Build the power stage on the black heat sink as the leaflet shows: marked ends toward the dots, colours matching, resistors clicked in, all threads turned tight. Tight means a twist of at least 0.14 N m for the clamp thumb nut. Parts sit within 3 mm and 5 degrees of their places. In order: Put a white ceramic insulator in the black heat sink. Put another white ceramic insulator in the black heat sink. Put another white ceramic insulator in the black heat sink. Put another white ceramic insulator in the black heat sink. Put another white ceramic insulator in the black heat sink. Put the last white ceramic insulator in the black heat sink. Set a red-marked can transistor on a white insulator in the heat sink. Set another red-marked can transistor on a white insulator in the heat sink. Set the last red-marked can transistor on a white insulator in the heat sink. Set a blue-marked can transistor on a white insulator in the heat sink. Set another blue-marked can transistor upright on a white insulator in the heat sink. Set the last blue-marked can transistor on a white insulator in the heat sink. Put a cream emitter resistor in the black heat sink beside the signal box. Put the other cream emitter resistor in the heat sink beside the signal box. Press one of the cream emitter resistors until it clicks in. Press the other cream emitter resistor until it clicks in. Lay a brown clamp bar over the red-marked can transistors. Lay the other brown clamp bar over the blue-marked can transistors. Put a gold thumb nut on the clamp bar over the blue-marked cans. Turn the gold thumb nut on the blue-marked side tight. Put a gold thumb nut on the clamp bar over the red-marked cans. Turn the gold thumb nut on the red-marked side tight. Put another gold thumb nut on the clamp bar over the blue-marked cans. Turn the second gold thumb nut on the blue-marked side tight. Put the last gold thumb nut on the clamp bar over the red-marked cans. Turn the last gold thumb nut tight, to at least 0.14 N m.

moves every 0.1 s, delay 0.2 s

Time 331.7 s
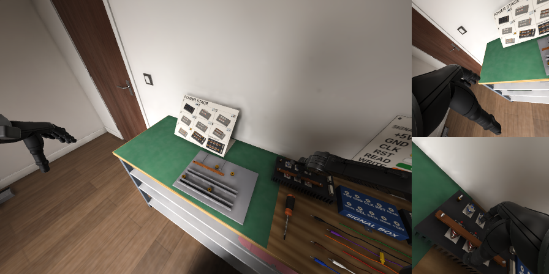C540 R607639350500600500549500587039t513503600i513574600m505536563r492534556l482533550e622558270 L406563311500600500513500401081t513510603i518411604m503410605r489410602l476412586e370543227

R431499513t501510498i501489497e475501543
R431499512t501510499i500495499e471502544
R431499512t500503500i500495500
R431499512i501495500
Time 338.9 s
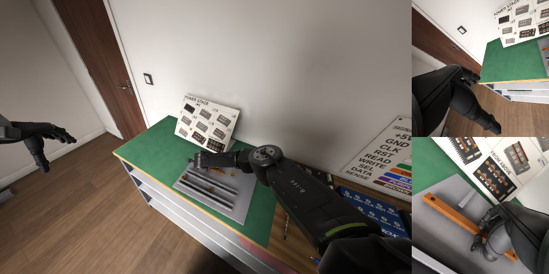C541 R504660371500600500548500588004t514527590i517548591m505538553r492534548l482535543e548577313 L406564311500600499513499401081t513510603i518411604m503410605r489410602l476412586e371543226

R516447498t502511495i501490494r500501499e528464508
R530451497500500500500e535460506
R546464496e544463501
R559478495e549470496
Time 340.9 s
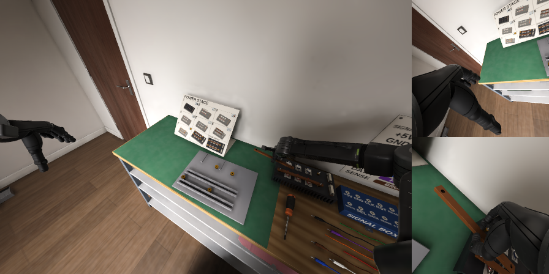C541 R593636366499600500549500587004t518527590i516548591m505538553r491536547l482535543e613555285 L406563311500600500513500401081t513510603i518411604m503410605r489410602l476412586e370543227

R564500495
R558501495
R544504496
R530506497
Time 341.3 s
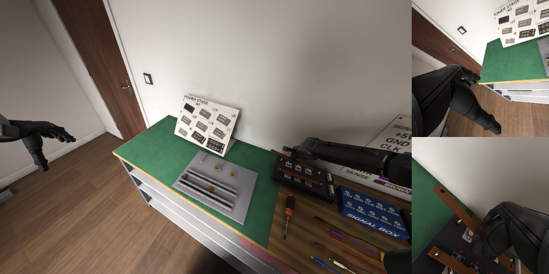C541 R615636365500600500549500587004t518527590i516548591m505538553r491536547l482535543e618556279 L406563311500600500513500401081t513510603i518411604m503410605r489410602l476412586e370543227

R517506498t500511494
R510505499
hold
hold
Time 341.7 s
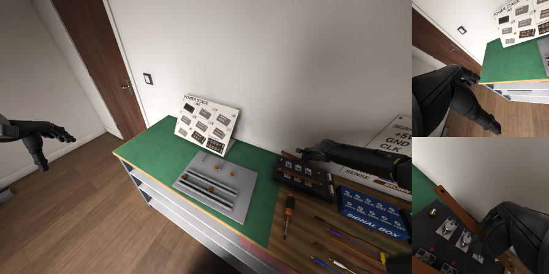C541 R625638364500600500549500587004t518527590i516548591m505538553r491536547l482535543e618557278 L406563311500600500513500401081t513510603i518411604m503410605r489410602l476412586e370543227

hold
hold
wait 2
R498499498t499511494
hold
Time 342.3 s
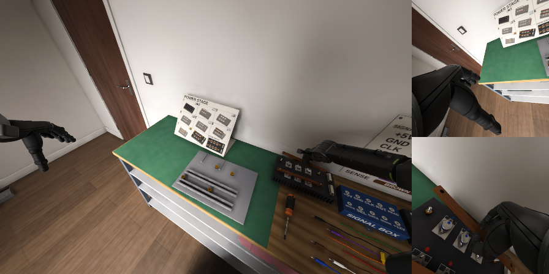C541 R626639364500600500549500587004t518527590i516548591m505538553r491536547l482535543e618557278 L406563311500600500513500401081t513510603i518411604m503410605r489410602l476412586e370543227

hold
R499499499
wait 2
R500503499500498500500
R500507499500496500500
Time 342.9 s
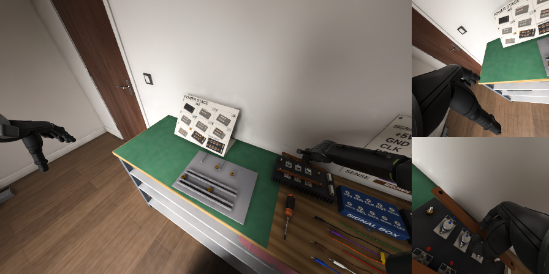C541 R626639364500600500549500587004t517527590i516548591m505538553r491536547l482535543e618557278 L406563311500600500513500401081t513510603i518411604m503410605r489410602l476412586e370543227

R501511499499494500500
R501512500499494500500
R501512500499494500500
R501510499500495499500
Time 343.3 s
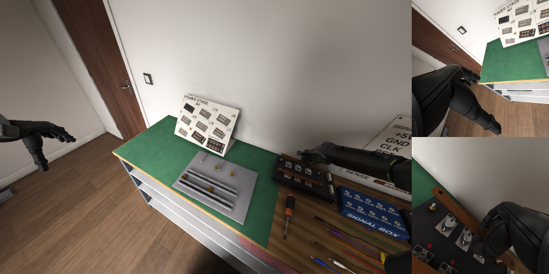C541 R626642364500600499545501590004t517527590i516548591m505538553r491536547l482535543e617558279 L406563311500600500513500401081t513510603i518411604m503410605r489410602l476412586e370543227

R500506499t498511495
hold
R500501499500499500500
hold
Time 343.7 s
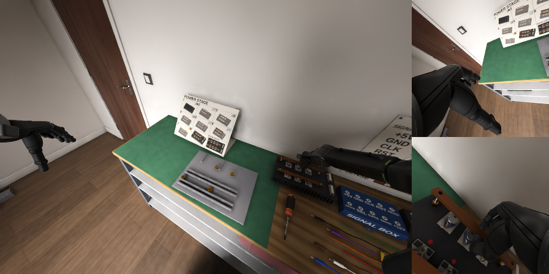C541 R626645364501600499541501591004t516527591i516549591m505538553r491536547l482535543e617559280 L406563311500600500513500401081t513510603i518411604m503410605r489410602l476412586e370543227

hold
hold
hold
R499498498500502500500
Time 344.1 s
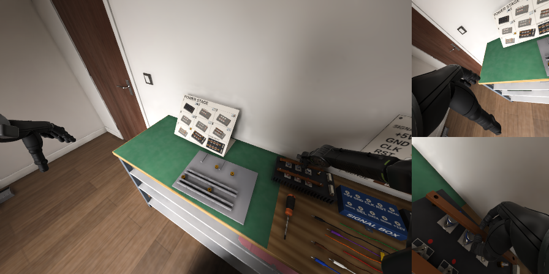C541 R626645364501600499540501592004t514527590i516549592m505538553r491536547l482535543e616559281 L406563311500600500513500401081t513510603i518411604m503410605r489410602l476412586e370543227

R499498498501504500500
R499498498501506500500
R500498499501507501500
R500498499501507501500
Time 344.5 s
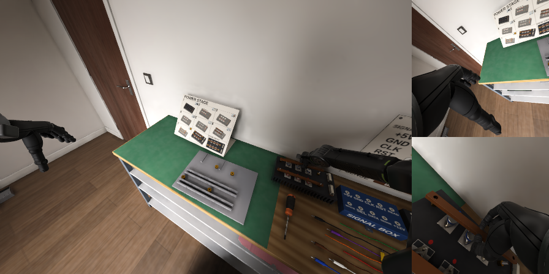C541 R626645364501600499543500590004t514527590i516549592m505538553r491536547l482535543e617559280 L406563311500600500513500401081t513510603i518411604m503410605r489410602l476412586e370543227

R499498499501505501500
R499499499501503500500
R499499498500502500500
hold
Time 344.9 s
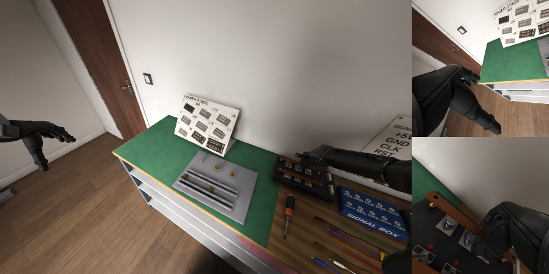C541 R626645364500600500549500587004t514527590i516549592m505538553r491536547l482535543e617559280 L406563311500600500513500401081t513510603i518411604m503410605r489410602l476412586e370543227

hold
hold
R500500500
R500501500500501499500
R499504500
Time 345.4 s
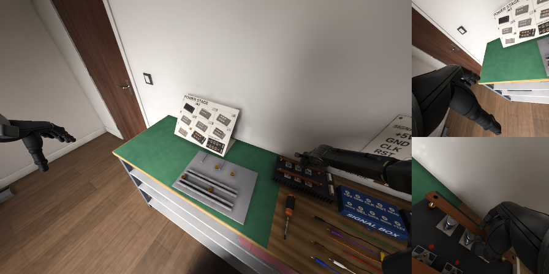C541 R626645364500600500550500587004t514527590i516549592m505538553r491536547l482535543e616559280 L406563311500600500513500401081t513510603i518411604m503410605r489410602l476412586e370543227

R499506499
R500507499
R500508499
R500507499
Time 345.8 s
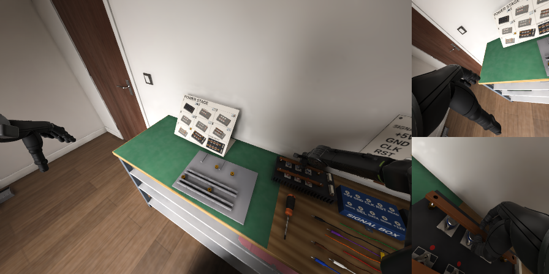C541 R626647364501600500551500586004t514527590i516549592m505538553r491536547l482535543e616560281 L406563311500600500513500401081t513510603i518411604m503410605r489410602l476412586e370543227

R500505499
R500503499
hold
hold
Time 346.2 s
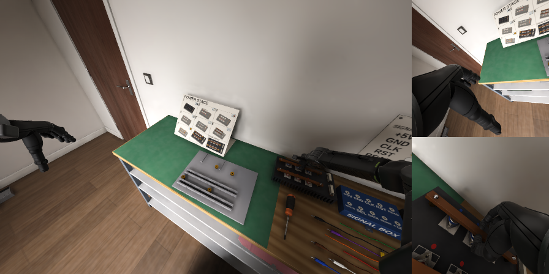C541 R626649364500600500551500586004t514527590i516549592m505538553r491536547l482535543e615561282 L406563311500600500513500401081t513510603i518411604m503410605r489410602l476412586e370543227

hold
Rt501506498i501494497
Rt500499500i500499500
Ri500501500
Rt500498500i500502500
Rt500498500i500503500
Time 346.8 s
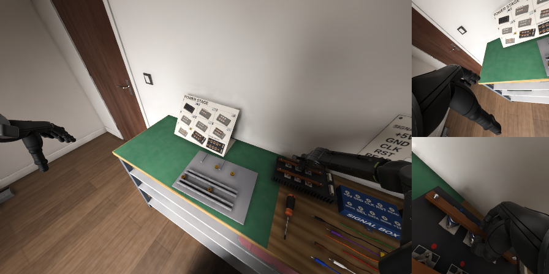C541 R626649364501600500551500586005t514526591i516549592m505538553r491536547l482535543e615562282 L406563311500600500513500401081t513510603i518411604m503410605r489410602l476412586e370543227

Rt500497500i500503500
Rt500497500i500504500
Rt500499500i499503500m500499504r500500503l501498502
Rm500498506r500499504l500499504
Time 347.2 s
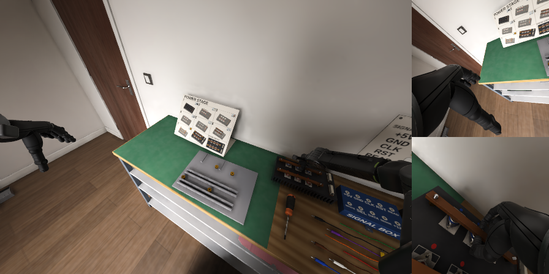C541 R626649364501600500551500586010t514523591i516553592m505538553r491536547l482535543e615562282 L406563311500600500513500401081t513510603i518411604m503410605r489410602l476412586e370543227

Rt500501500i499501500m500498506r500498506l500499503
Rm500500506l500500502
Rm500500504r500500503l500500501
R499497499r500500502l500500501
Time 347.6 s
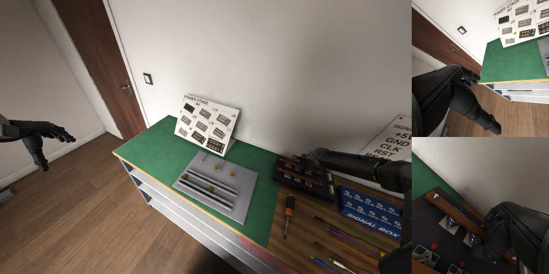C541 R626649364501600500551500586010t514523591i514555592m505536559r491534553l482533546e615562282 L406563311500600500513500401081t513510603i518411604m503410605r489410602l476412586e370543227

R499493499l500500501
R500487498l501500501
R500481498r500500501l501500501
R500476499l501500501
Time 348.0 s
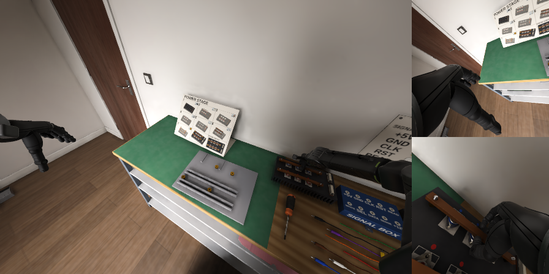C541 R626647364501600500551500586010t514524591i514555592m505536562r491534555l482533548e616561282 L406563311500600500513500401081t513510603i518411604m503410605r489410602l476412586e370543227

R500473499l500500501
R499478499l500500501
R499486498l500500501
hold
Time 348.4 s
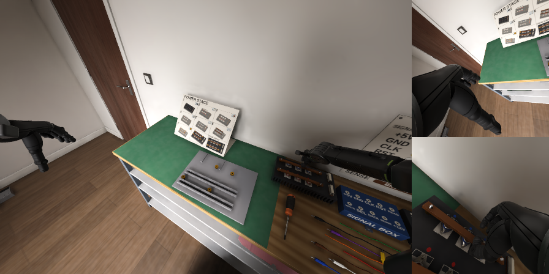C541 R626640364501600500551500586010t514524591i514555592m505536562r491534555l482533549e618558278 L406563311500600500513500401081t513510603i518411604m503410605r489410602l476412586e370543227

hold
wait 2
Rt501498503i500504504m500500504
Rt501489511i498514512m499504519
Rt500476514i502525513m499523537
